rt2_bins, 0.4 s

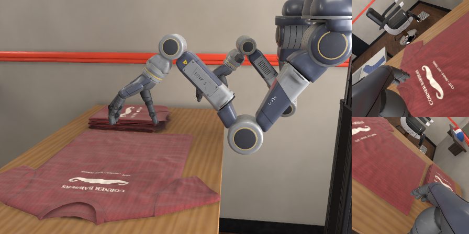R 354 -241 993, 0 0 -100, 100 0 0, 96, tips 15 -12 123, 21 106 124, 4 106 125, -13 107 122, -28 104 102. L 573 170 1022, 0 0 -100, -100 0 0, 96, tips 15 12 123, 21 -106 124, 4 -106 125, -13 -107 122, -28 -104 102. Base. Camera 339 1116 1309, 12 -95 -28, -99 -12 0

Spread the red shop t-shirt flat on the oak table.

0 128 128 108 128 128 128 0 128 128 128 128 128 128 128 128 128 128 128 128 128 128 128 129 128 107 128 128 128 0 128 128 128 128 128 128 128 128 128 128 128 128 128 128 128 128 128 128
